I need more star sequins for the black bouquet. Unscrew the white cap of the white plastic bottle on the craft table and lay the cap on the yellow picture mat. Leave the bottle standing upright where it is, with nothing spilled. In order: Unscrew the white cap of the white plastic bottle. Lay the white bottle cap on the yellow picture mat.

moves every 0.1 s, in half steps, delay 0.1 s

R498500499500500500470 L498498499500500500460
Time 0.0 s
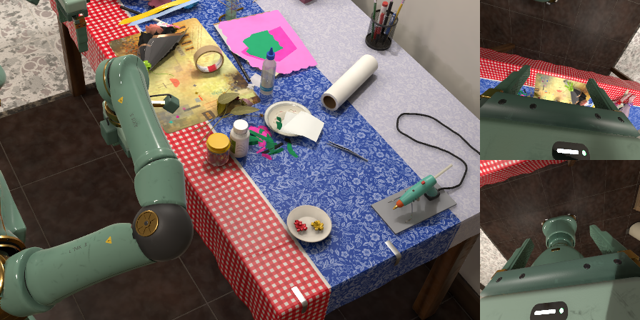C549 R459757466500600501550501414110e481715398 L417761565501600501450500586110e348729572

R502504505501500498500 L508504498500510500460
R509512517503500495500 L521510496500524500460
R520526534506500490500 L541520496501546498483
R529542551510500483500 L561530493503570495500
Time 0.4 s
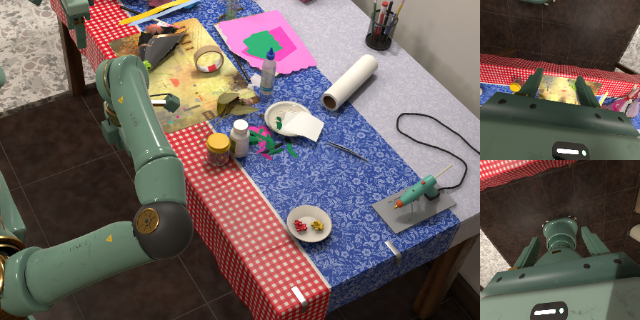C549 R461760470504600503550500414080e482716401 L422763565501600501467500594053e353731573

R536554566513500477500 L577538490504588493500
R543562579515502474500 L587544487507600492500
R546564586516502472500 L592546487509604492500
R547566588518500471500 L592546487511606492500
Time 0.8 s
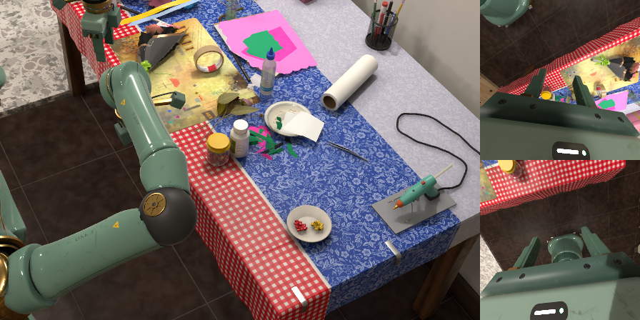C549 R470773486522597512549499413080e482721412 L440772562506600503538495593053e368739574

R548566587518500471500 L591544489513604493500
R549566585517500470500 L592544487513604493500
R549566587517500470500 L592546487515604494500e581570474
R548566587519500470500 L592546487516604495500e579574466
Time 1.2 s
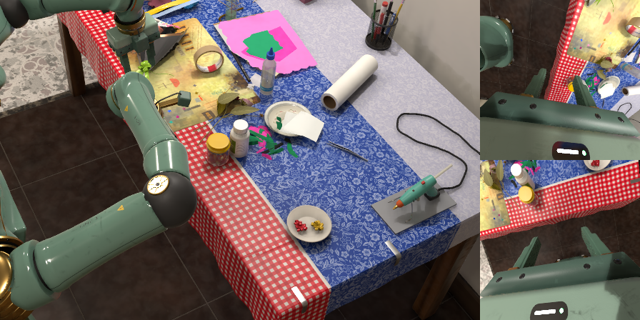C549 R481787505541588522549499413080e481729425 L460782560512599504591487539053e386752570

R548566587519500470500 L592546487519604495500
R547564584518500471500 L590546487521602496500
R549564585517500470500 L589546488524604495500
R548564582517500470500e465556563 L591546489525602496500
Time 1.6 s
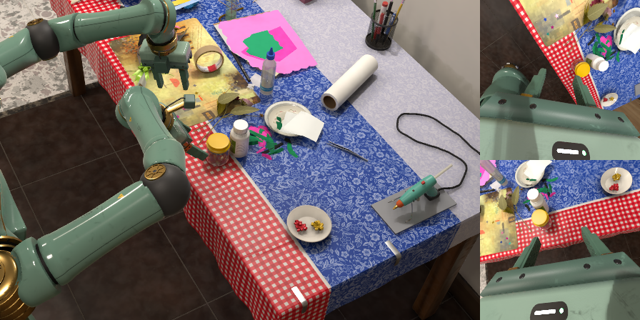C549 R492802524559575531548499412080e477741439 L480792557518598506591485461053e402766559

R546560577518500471500 L591546489527602497500
R544554568517498473500 L587546489527598497500
R539550561514498476500 L579542490526592499500
R536542550512500479500 L572538490526582499500
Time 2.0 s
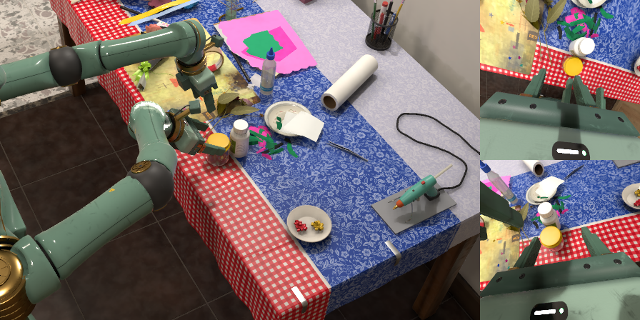C549 R502815539572558538548499412080e468756451 L498803554523597508541498409053e416769544

R526530535511500485500 L554528494522564498500
R516518520508498491500 L534518496515542497500
R510510510504498493500 L522508498509522496500
R504504505502500497500 L509500500504508497500
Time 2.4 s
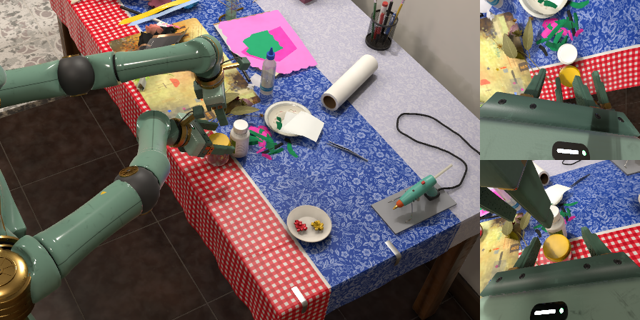C549 R507820545576551541548500412080e463765455 L507808553527596510507508401053e421766536

hold
R498498499
hold
hold
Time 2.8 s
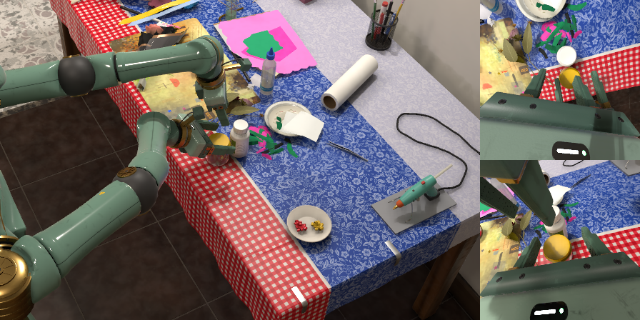C549 R507821545576550541548500412080e462765455 L507808553527596510506509401053e421766536

hold
R498496499
L499498497
hold
hold
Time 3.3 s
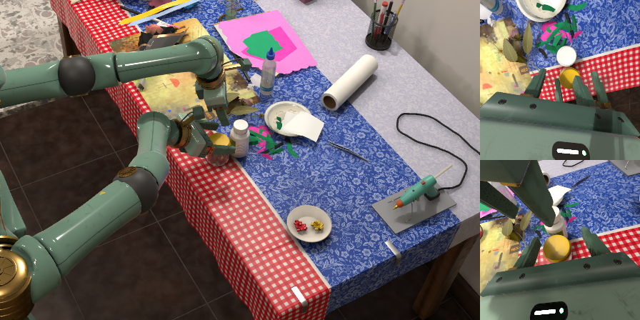C549 R507820545576550541548500412080e462765455 L507808553527596510506509401053e421766536

hold
R498496499 L498496499
hold
Re510502499 Le500508509
Re514502499 Le499514513
R500498500e516500500 L500498500e501518514
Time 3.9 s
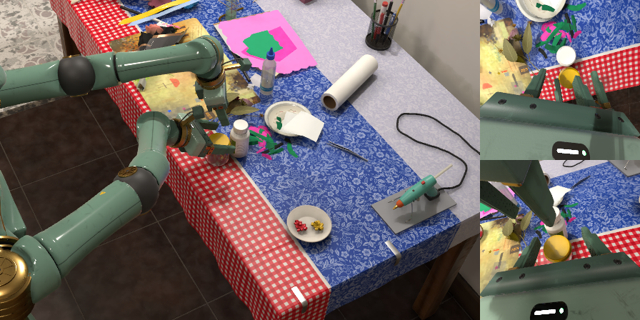C549 R507820545576550541548500412080e464765455 L507808553528596510506509401053e421768538

Re516500500 Le502518513
Re517502498 Le503520515
Re519502499 Le503524515
Re521502500 Le505526516
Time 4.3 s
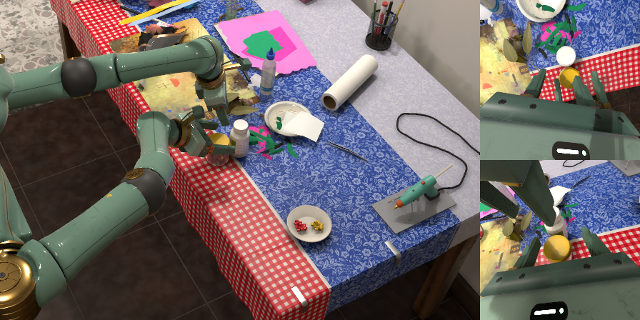C549 R507820545576550541548500412080e468765455 L507808553528596510506509401053e422772541

R500496500e521504500 Le506528517
Re521504500 Le508528518
Re522506501 L498496499e508530518
Re522508501 Le510530519
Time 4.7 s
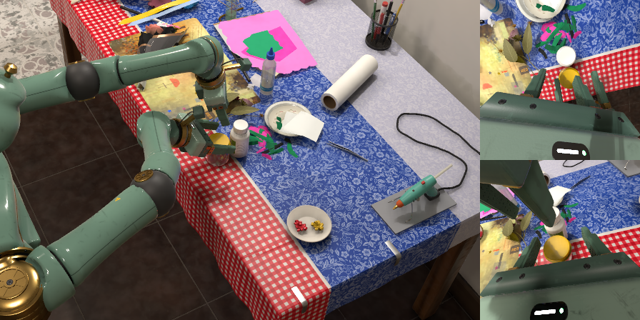C549 R507820545576550541548500412080e473766455 L507808553528596510506509401053e423779545

Re522508501 Le513530519
Re521508500 Le514528517
Re518508501 Le512526516
Re518508501 Le512524516
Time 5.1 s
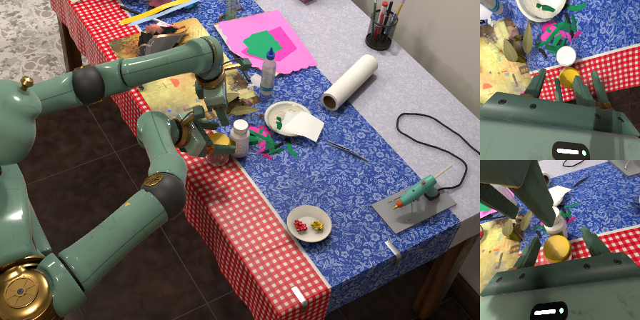C549 R507820545576550541548500412080e477768455 L507808553528596510506509401053e425784548

Re518510501 Le514524515
Re518512501 Le514524515
R500498500e515512502 Le514520517
Re515512502 Le514518517
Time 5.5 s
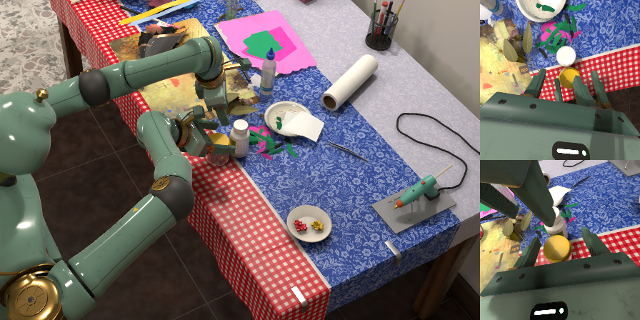C549 R507820545576550541548500412080e481771455 L507807553528596510506509401053e429791553

Re515512502 Le514518515
Re515514502 Le513518514
Re513514501 L500500500e512514516
R500498500e512514502 Le512512516
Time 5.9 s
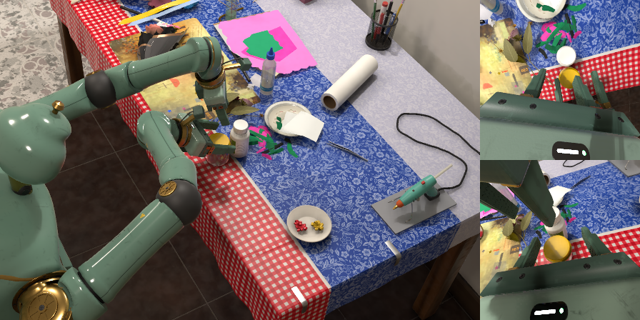C549 R507820545576550541548500412080e485773455 L507807553528596510506509401053e431794556

Re512516502 Le510512515
R500500500e511514501 Le509508512
Re508512502 Le507506508
Re506510501 L499500497e506506506
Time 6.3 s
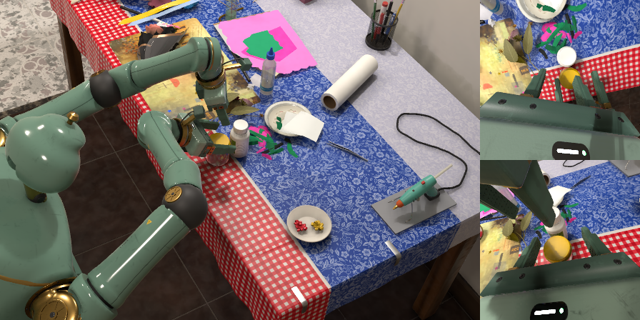C549 R507820545576550541548500412080e487776455 L507808553528596510506509401053e433796559

Re504508500 Le504506505
Re504508500 Le504504505
R500502500
Re502506501 Le503504504
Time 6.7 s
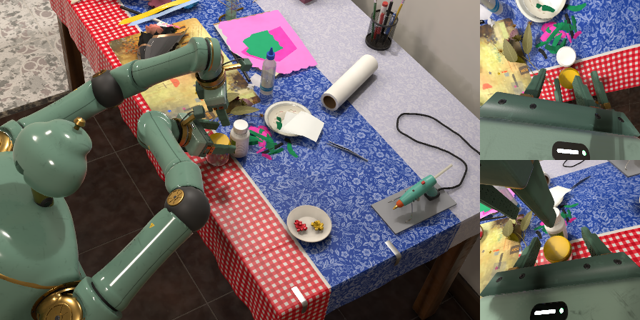C549 R507820545576550541548500412080e488778455 L507808553528596510506509401053e434797560

L497500501
hold
hold
hold
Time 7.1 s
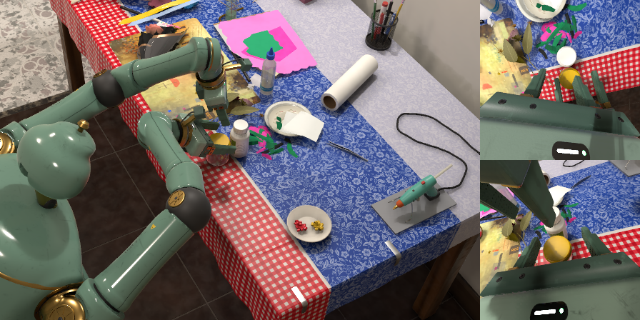C549 R507820545576550541548500412080e488778455 L507808553528596510506509401053e434797560

hold
R500502500500500500495 L503500499500502500500
R503502506500502500500 L505500498501512503500e504494493
R508506514e490504513 L512500500502524508500
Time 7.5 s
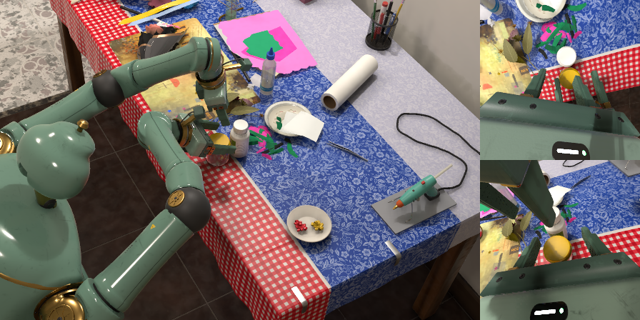C549 R507820545576550541548500412075e488779456 L508808553528596510504509400053e435797560

R515512522500504500500e485506519 L519498499504536509500e515480474
R522514526502504501500e485514523 L523498499506542510500e517478466
R526516524502504501500e494524519 L522494501507544508500
R530518517500504500500 L523496499508544507500
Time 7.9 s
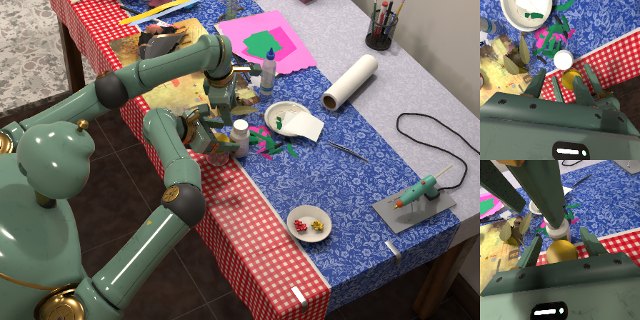C549 R511823550577550539545500411075e485782460 L512808554522597506476511404053e439793552

R529518514 L521500500508538507500
R524514511500500500493 L517500503506532506500
R517510507 L512498500505524503500
R510506506501500498493 L507498499506516501500
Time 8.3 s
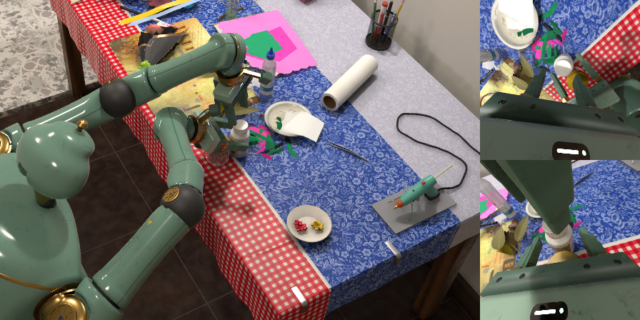C549 R518827553578551537543500410068e485786462 L516808554518598504450513414053e443789542

hold
R500498500500500500493
hold
R499498497500500500493
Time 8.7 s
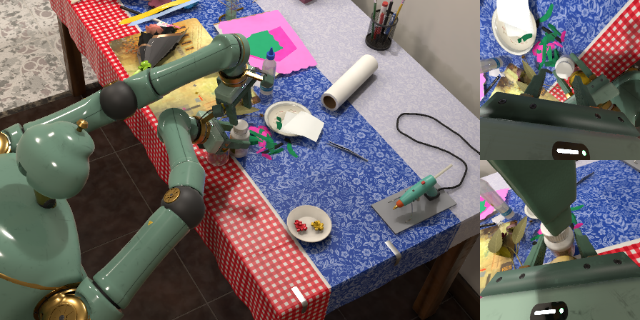C549 R518828554578550537543500410054e485787463 L517808554518598506446515417053e443788541

hold
R500498500500500500493
hold
R498498499 L498500499500500500497
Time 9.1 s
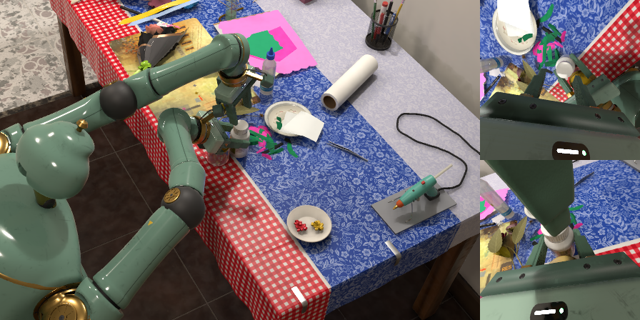C549 R519828554578550537543500410049e485787463 L517808554518598506446515417053e443788541

R497496498503500495500 L497502498
R497494498503500490500 L494504494
R494490499504500489500 L492510491499500502500
R494490499503498486500 L488514489498500503500
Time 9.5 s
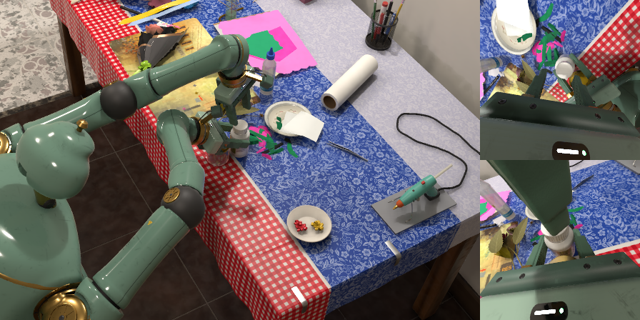C549 R518827554580546538543500410049e485786463 L516809553518598506446515417050e443791544

R495490497503500486500 L492520491497500505500
R494492499503500490500 L494524494
R497494498503500495500 L497522496500500504500
L498518499500500504496
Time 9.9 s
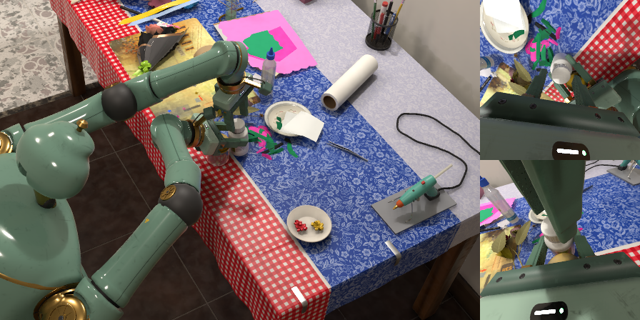C549 R517826553583539540544498410049e484785463 L515813552516599504446512417050e443794546

L501512498
L500508500499500502493
L498504499
L498502499500500500493
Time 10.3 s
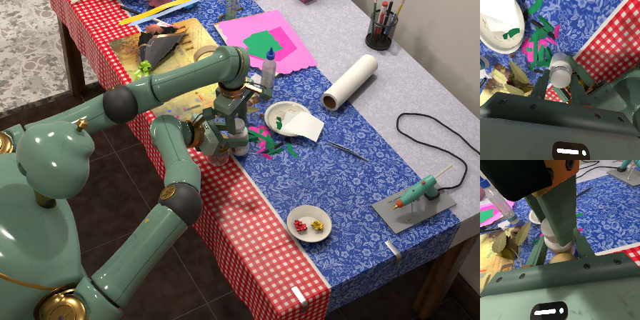C549 R518826553583538540544498410049e484785463 L515817552513599504446510417039e444796545

hold
L500500500
hold
L500500500501500498493
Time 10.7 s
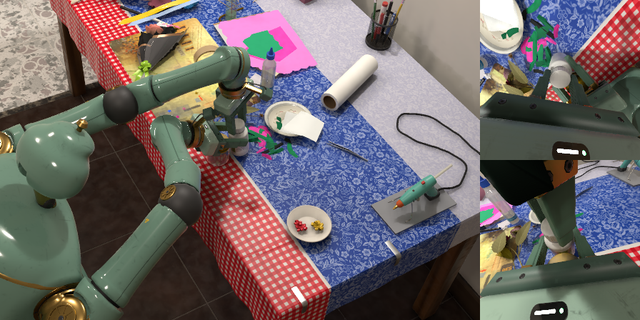C549 R518826553583538540544498410049e484785463 L515817552513599503446510417037e444796545

L500500500501500498504
hold
L500500500500496500500
L500500500498474499500
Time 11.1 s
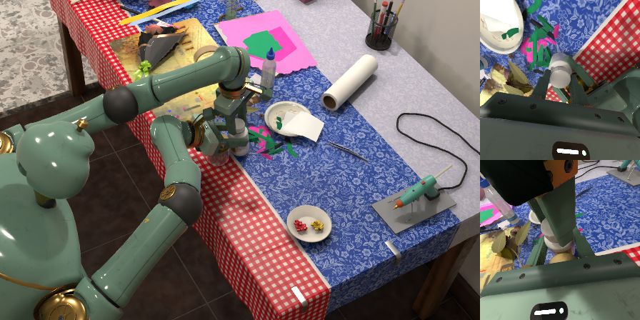C549 R518826553583538540544498410049e484785463 L515817552513599503446510417037e444796545

L500500500495446497500
L500498500489416496500
L500498500487394495500
R497496498 L500498500487386495500
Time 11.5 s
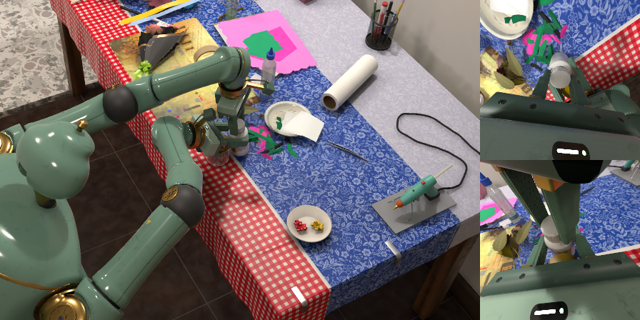C549 R518826554582539541546498411049e485785462 L515817552513599503486505401037e443795546

L499498502487386495500
L497500501487390495500
L497498501487390495500
L499498502486388497500
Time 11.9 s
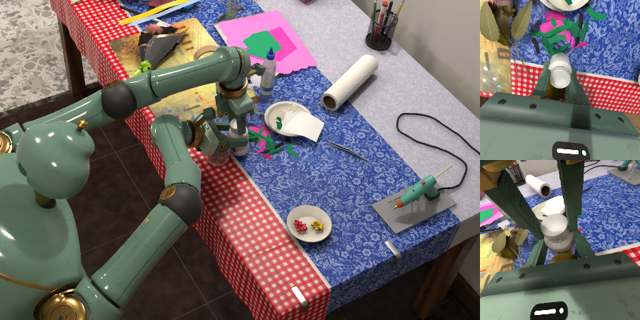C549 R518826554583538540544498410049e484785463 L515817552513599504564494424037e442793547

L499498502486390497500
L499498502487390495500
L497498501487390495500
L497498501486390497500e492482502
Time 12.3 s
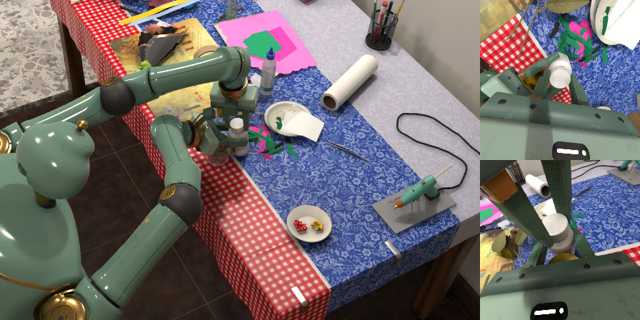C549 R517826554583538540544498410049e484785463 L515817552514599504599487497037e441791548

L499498502486390497500
L499498502486388497500
L497498501486390497500
L497498501487390495500
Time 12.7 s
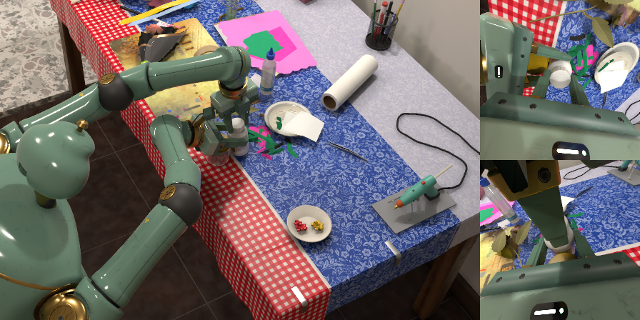C549 R517826554583539540544498410049e484785463 L515817551513599504569488572037e440787548

L497498501487390495500
L499498502484390496500
L499498502484390496500
L497498501486388497500
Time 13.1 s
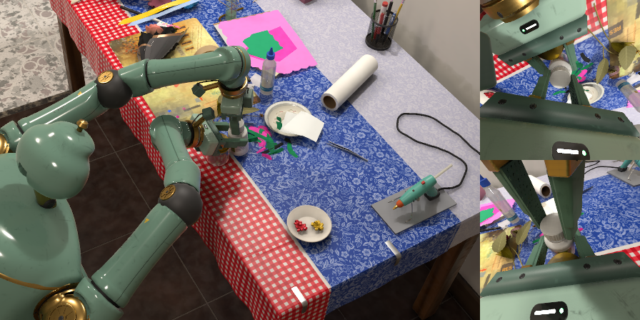C549 R517826554583538540544498410049e484785463 L515817552513599504494497600037e439785547

L497498501487390495500e496484500
L498498499487392495500
L498498499485390494500
L500500500485390494500e500502504
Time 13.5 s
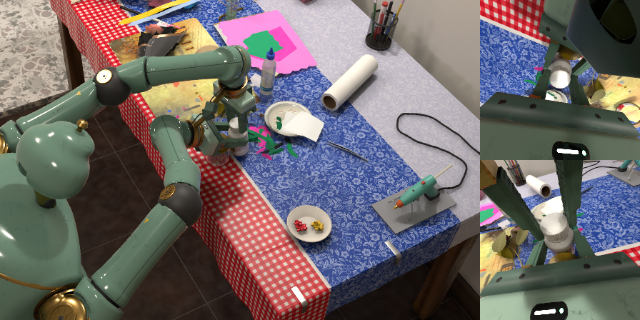C549 R517826553583538540544498410049e484785463 L515816552513599504422508563037e438782547

L500500500486396497500
L500500500489412496500
L498498499493434496514
L497498501497464498509
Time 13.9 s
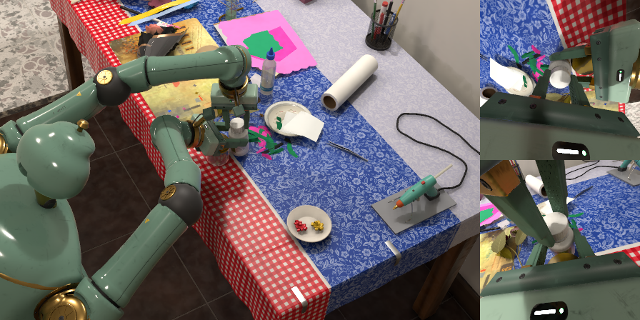C549 R518826553583538540544498410049e484785463 L515816552513599504401513495037e438782547

L500498500498488499500
hold
L499498497500504500500
L499498497504528500500
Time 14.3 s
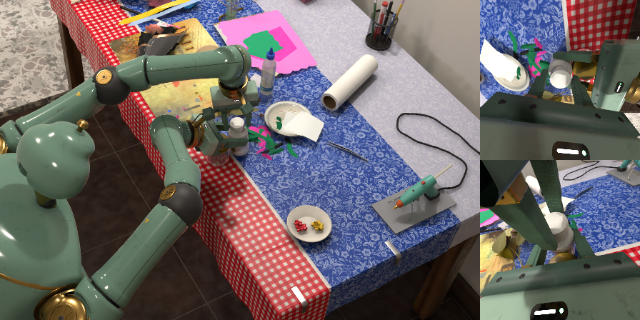C549 R517826553584538540544498410049e484785463 L515816552513599504402513485046e438782546

L498498499508558502500
L498498499510584503500
L498498499514604503500
L498498499516614504500
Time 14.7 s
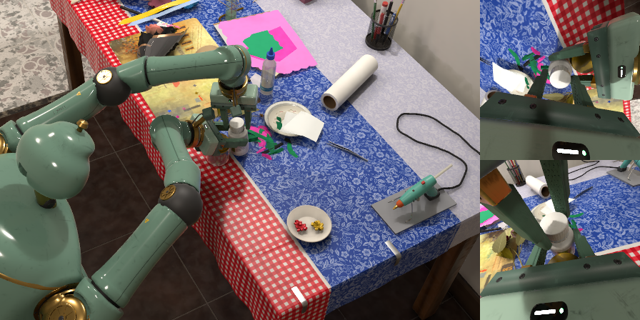C549 R517826553583538540544498410049e484785463 L515816552513599503407511534046e439784547

L498498499514614503500
L498500499511594504500
L498498499510570503493
L499498497506540501500
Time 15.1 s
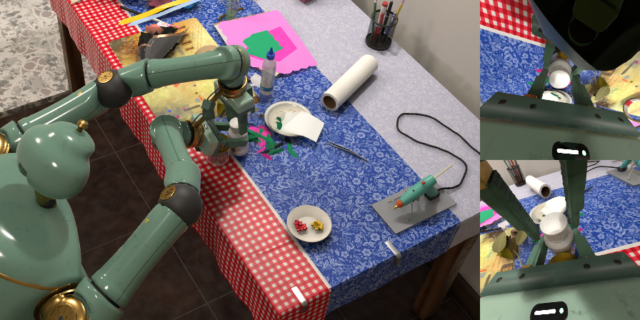C549 R517826553583538540544498410049e484785463 L515817552513599503457503590043e440787548

L498498499502512501493
hold
L497498501500494500500
L497498501498472499500
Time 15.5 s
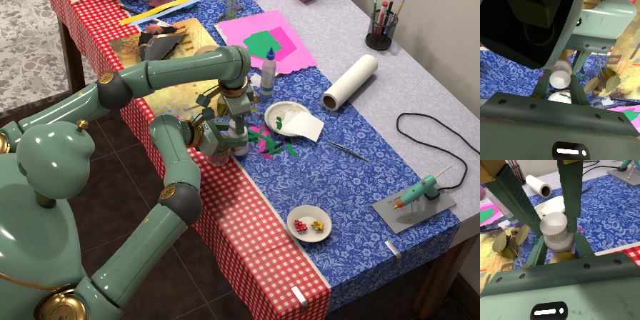C549 R517826554583538540544498410049e484785463 L515817552513599503467501594037e440787548

L497496501494444499493
L498496499489414496504
L498498499487394495500e496482500
L497498501486386497500
